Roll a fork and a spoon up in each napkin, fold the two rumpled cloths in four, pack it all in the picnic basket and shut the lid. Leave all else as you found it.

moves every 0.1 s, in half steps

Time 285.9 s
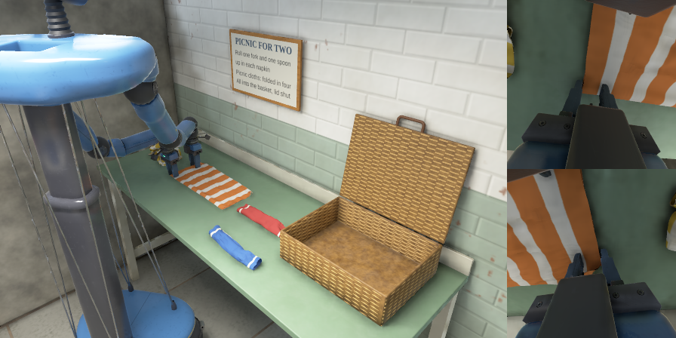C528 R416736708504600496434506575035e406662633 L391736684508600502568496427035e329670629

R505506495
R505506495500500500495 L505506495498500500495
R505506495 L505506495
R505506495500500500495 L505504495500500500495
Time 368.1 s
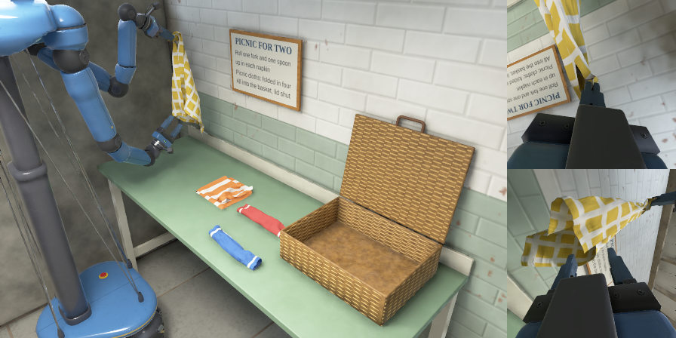C528 R400668702558439553455421458059e349654611 L403574719562553557463456582003e343619681

R512488512
R514484514
R514484516
R514486514500500498497
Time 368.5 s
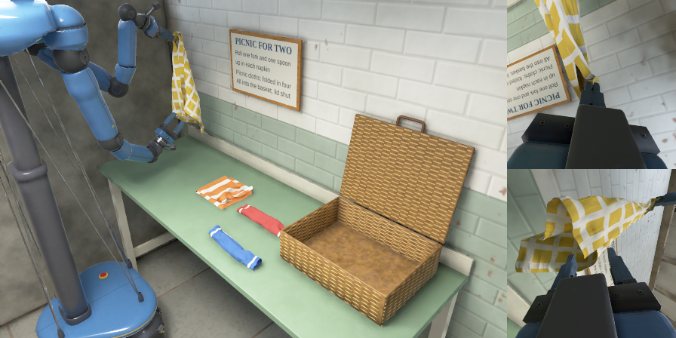C528 R403665705558438553455421458059e350653612 L403574719562553557463456582003e343619681

R514486514
R514486516
R514484516
R514486514
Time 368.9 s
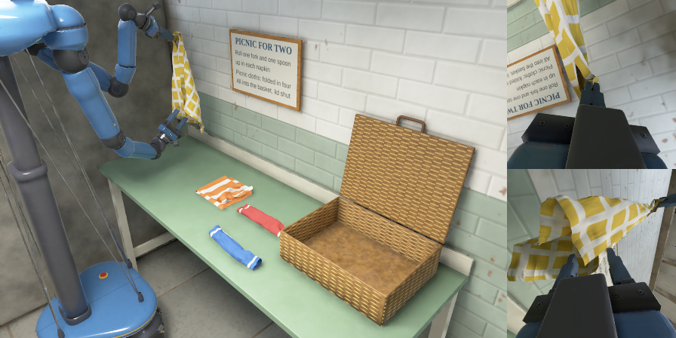C528 R407662709558438553454422458056e352652615 L403574719562553557463456582003e343619681

R512488512
R511490510
R507492507
R503496505
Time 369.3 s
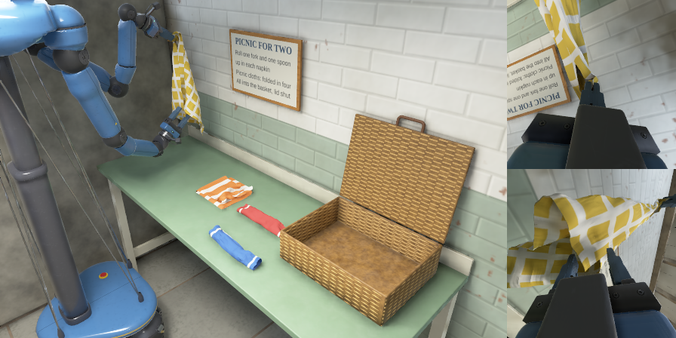C528 R409660711558438553454422458056e353651617 L403574719562553557463456582003e343619681

hold
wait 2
R498498500500500500495
hold
hold
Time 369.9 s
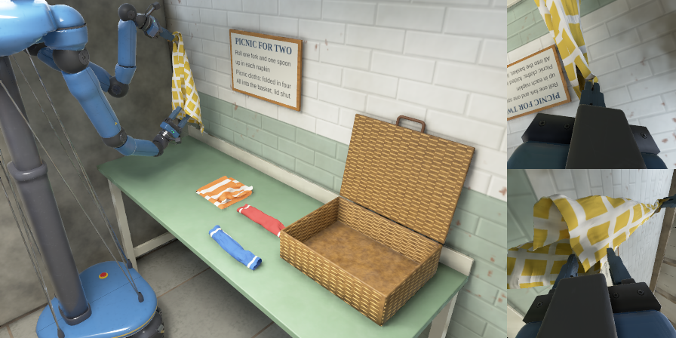C528 R409660711558438553454422458056e353651617 L403574719562553557463456582003e343619681

hold
hold
R500500500500500500497
R500500498500500500495
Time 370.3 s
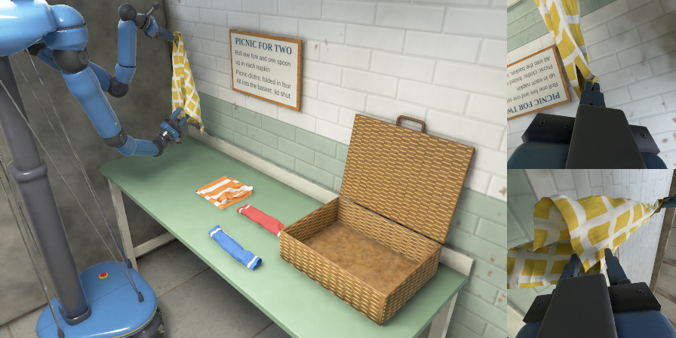C528 R409660711558438553454422458048e353651617 L403574719562553557463456582003e343619681

R500498498500500500495
R500500500500500500495
R500500500500500500497
hold
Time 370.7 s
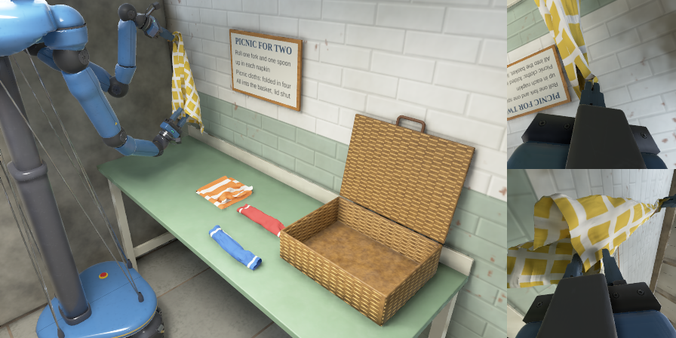C528 R409660711558438553454422458040e353651617 L403574719562553557463456582003e343619681

R500498500500500500495
hold
R498500500500500500497
R498500500500500500495
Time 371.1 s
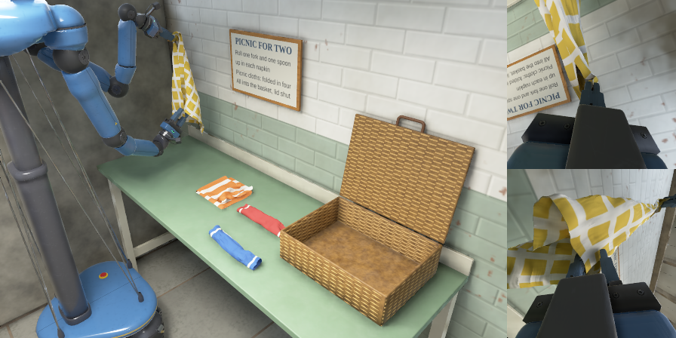C528 R409660711558438553454421458032e353651617 L403574719562553557463456582003e343619681

R500500500500500500495
R500498500500500500495
R500498500500500500497
hold
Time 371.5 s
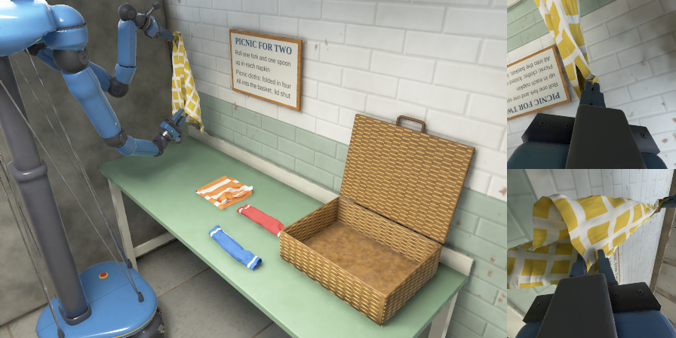C528 R409660711558438553454421458024e353651617 L403574719562553557463456582003e343619681

R500500500500500500495
hold
R498500498500500500497
hold
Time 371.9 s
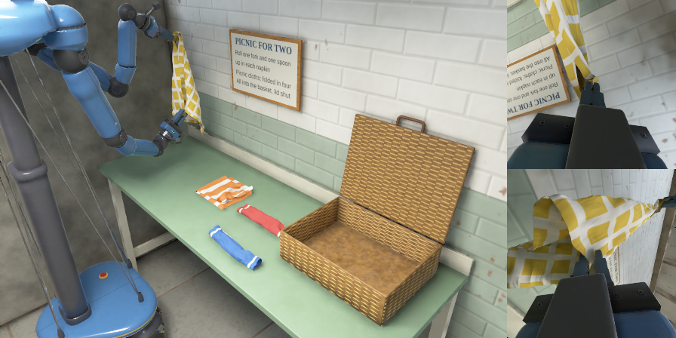C528 R409660711558438553454421458016e353651617 L403574719562553557463456582003e343619681

hold
R500498500
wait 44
R500500500500500500495
hold
hold
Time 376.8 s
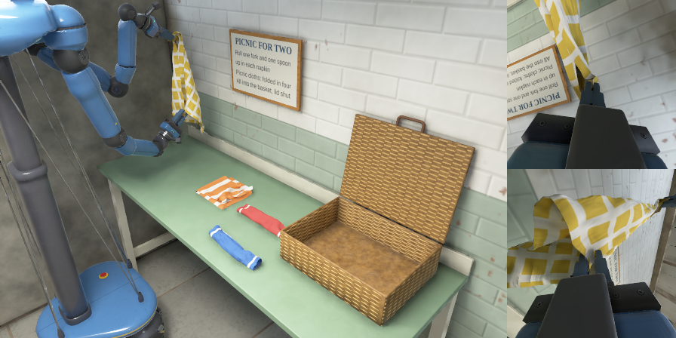C528 R409660711558438553454421458011e353651617 L403574719562553557463456582003e343619681

hold
R498498500500500500497
hold
R500500500
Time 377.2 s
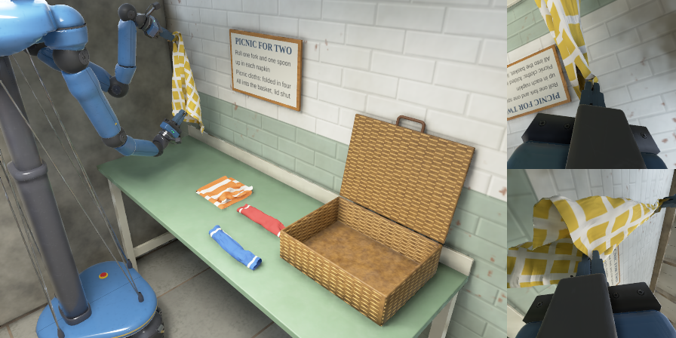C528 R409660711558438553454421458007e353652617 L403574719562553557463456582003e343619681

hold
hold
R500500500500500500497
hold
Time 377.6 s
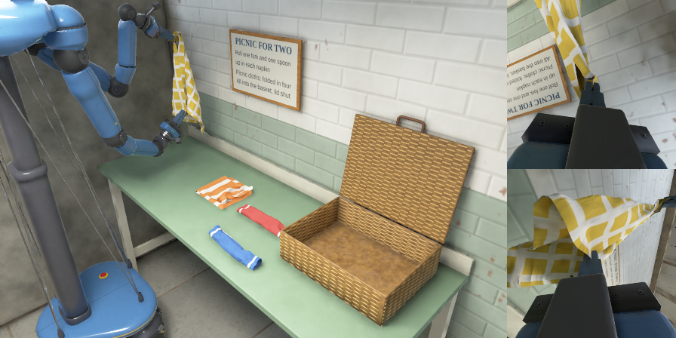C528 R409660711558438553454421458002e353651617 L403574719562553557463456582003e343619681

hold
hold
hold
hold
hold
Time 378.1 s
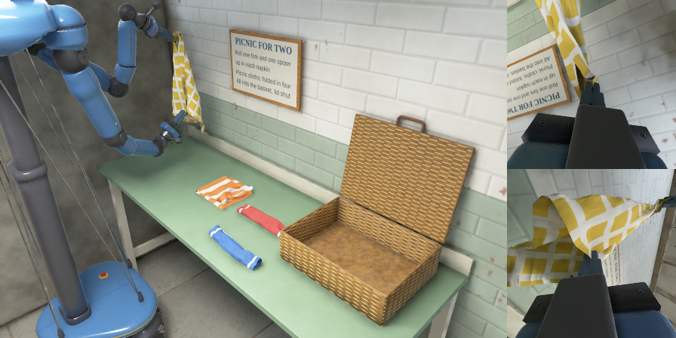C528 R409660711558438553454421458002e353651617 L403574719562553557463456582003e343619681

hold
R502496498496500499500 L498502502502500500500
R507492497492502501500 L497506506504502501500
R513486494486504502500 L496512514506504503500
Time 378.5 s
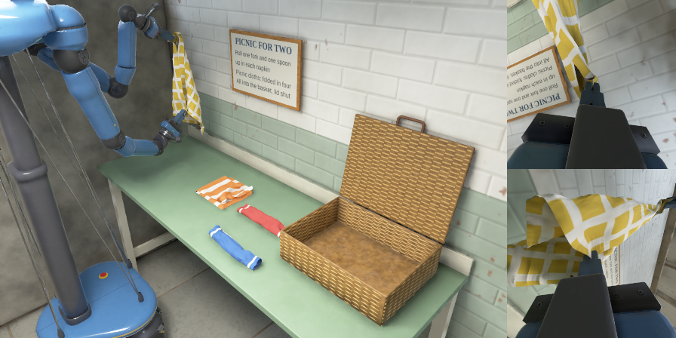C528 R410659711559441555454419462002e352652614 L403575720563553558464454581003e342620681

R518482490479504503500 L495516519505504507500
R522476487475506504500 L493522523507506507500
R526474486471508504500 L492526525509508509500
R528474486469508504500 L492526529511508510500
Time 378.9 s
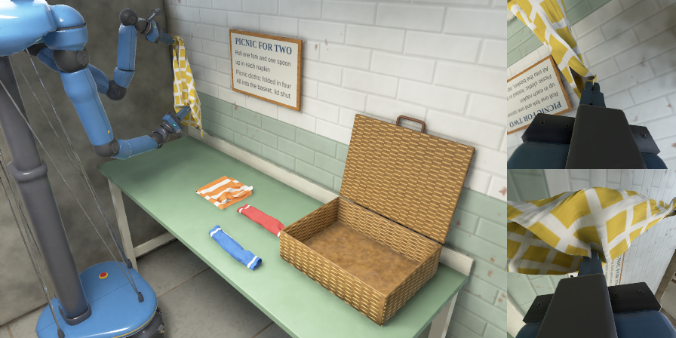C528 R416654708563455563455412482002e349656602 L402581725562554557472447580003e339624684

R526474486469508506500 L494528529511508510500
R526474486469508506500 L494528529509508509500
R526476486469506506500 L492526527509508509500
R524478487473506504500 L495522523509508507500
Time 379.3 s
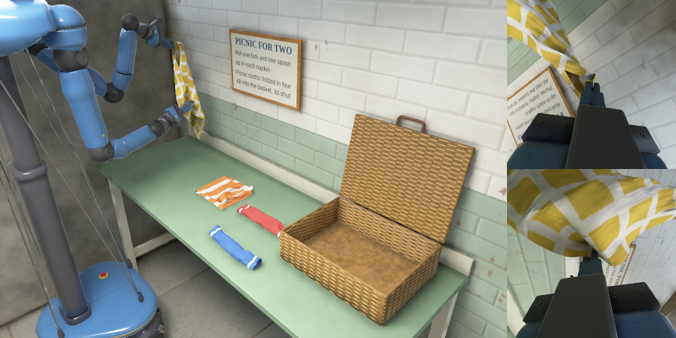C528 R422648705568473568459409505002e346657594 L400587732562554557481439577003e334628688

R522480489477506503500 L495520521507506507500
R520482489477506503500 L495518519507506507500
R518484490479504503500 L495518518507506505500
R516484490481504503500 L495518518507506505500
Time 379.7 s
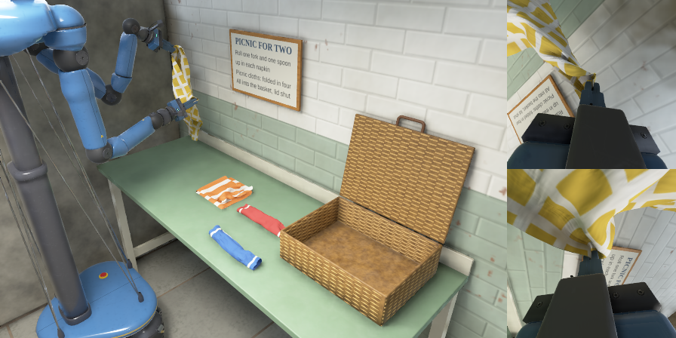C528 R426644703571485569461410521002e345657592 L399591736562554557488435575003e330631690

R518484490481504503500 L495516518507506505500
R519484493479504503500 L495518518505506507500
R519482493477502503500 L495518518505506507500
R519482495475500502500 L497520520507506507500
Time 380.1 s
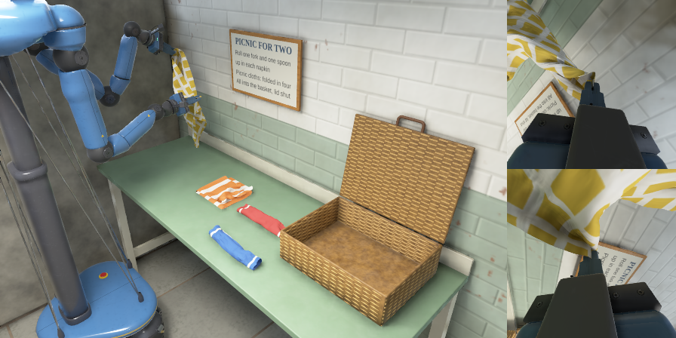C528 R430640701573498569464414536002e346657593 L398595740562554557494431572003e327633692

R523480497471498502500 L497524522509508509500
R526478500469494504500 L497528522508510511500
R528476500469492504500 L498528524508510511500
R526476500467492503500 L498528524510510514500
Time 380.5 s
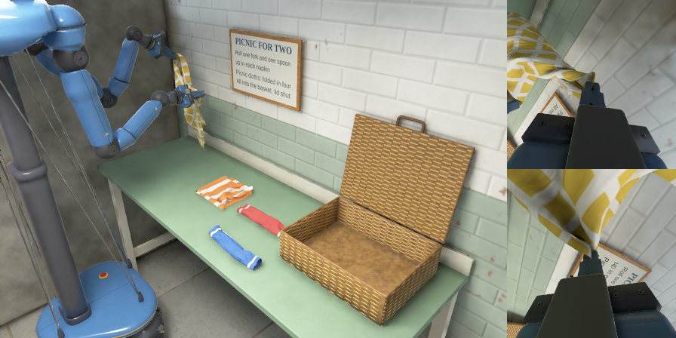C528 R436635700569515570464423553002e351656598 L398602746561556556506426567003e323635693

R526476500467492503500 L498530524510510514500
R529474498469494504500 L498530524508510511500
R529474498469494504500 L497528524508512511500
R529474498467494503500 L497528524508512511500
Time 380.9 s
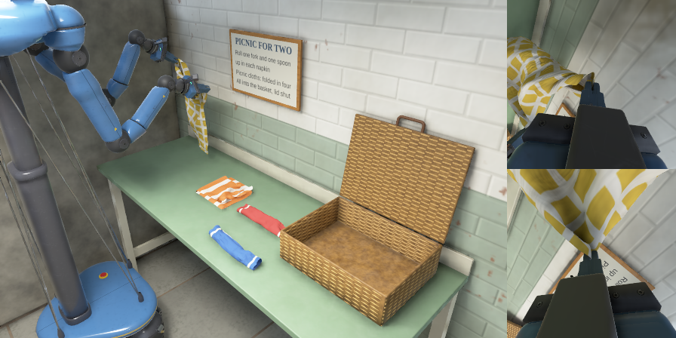C528 R443629700565534568462437568002e359653608 L398608751560558555519423561003e320637695

R529474496467494503500 L498530524510510512500
R527474496469494504500 L498530524510510514500
R527474496469494504500 L497528522508510511500
R529474494469494504500 L497528522508510511500
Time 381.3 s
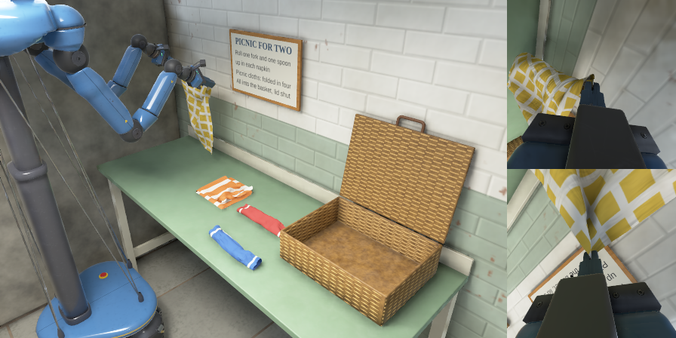C528 R449624700561551561460454579002e371647618 L397615756559560554530421554003e317639696

R525476496473494504500 L497524520508510511500
R519480497477496503500 L497520518507508509500
R513484496484498502500 L498514512505504507500
R509490495490498501500 L499508506503502505500
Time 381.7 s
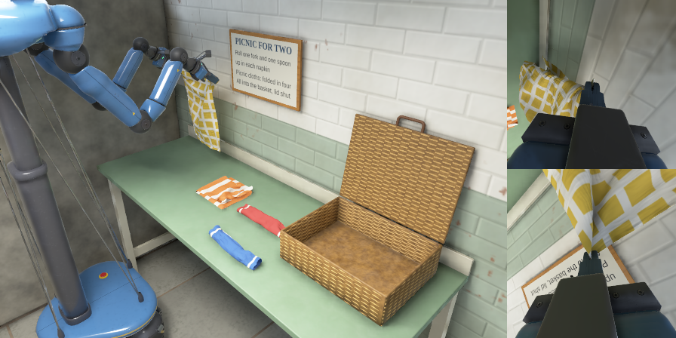C528 R453620699558561554458466584002e379640625 L397619760558561554538421548003e315639697

L498502502
R500498498498500500500
hold
hold
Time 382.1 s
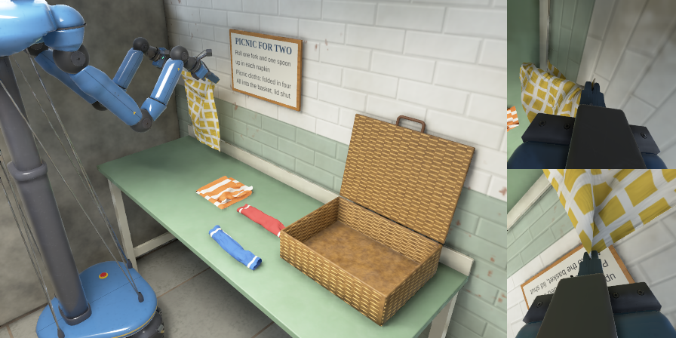C528 R453620699558562554457467584002e380639626 L397620760558561554539421548003e315639697

hold
hold
hold
hold
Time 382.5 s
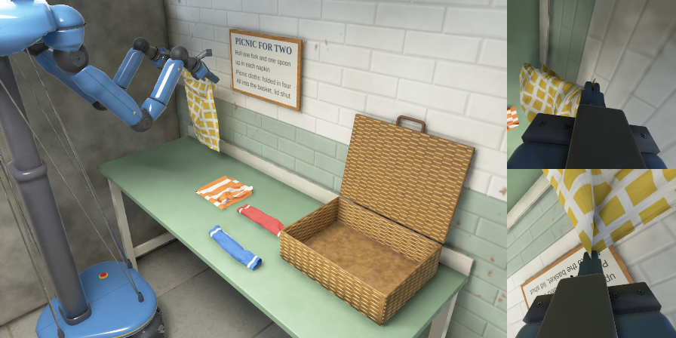C528 R453620699558562554457467584002e380640626 L397620760558561554539421548003e315639697

hold
hold
hold
hold
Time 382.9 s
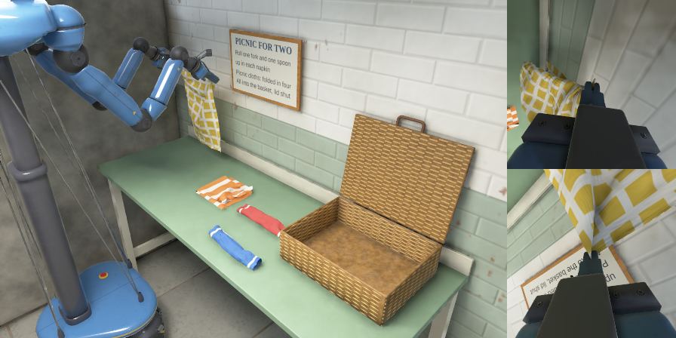C528 R453620699558562554457467584002e380640626 L397620760558561554539421548003e315639697

hold
hold
hold
hold
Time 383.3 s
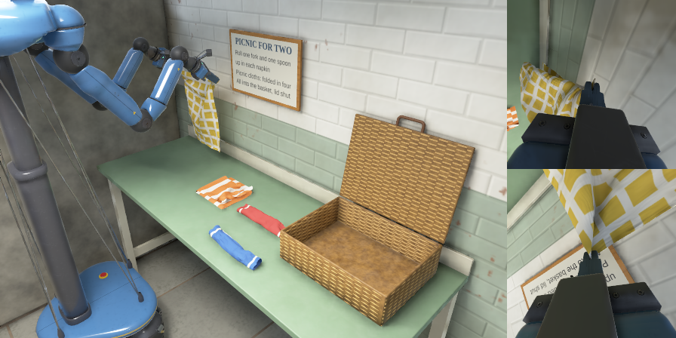C528 R453620699558562554457467584002e380640626 L397620760558561554539421548003e315639697

hold
hold
hold
hold
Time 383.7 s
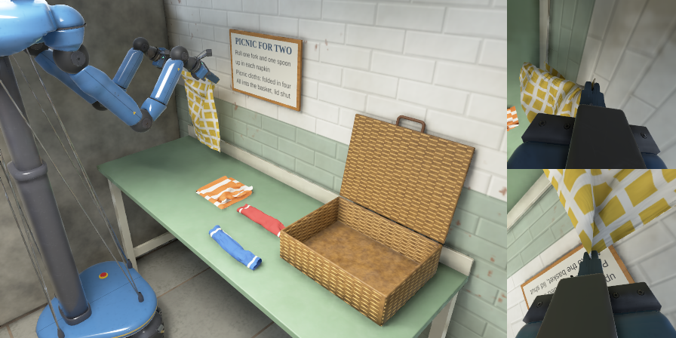C528 R453620699558562554457467584002e380640626 L397620760558561554539421548003e315639697

hold
hold
hold
hold
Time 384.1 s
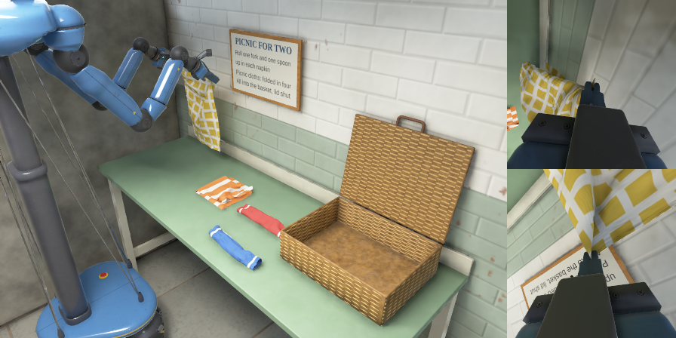C528 R453620699558562554457467584002e380640626 L397620760558561554539421548003e315639697

hold
hold
hold
hold
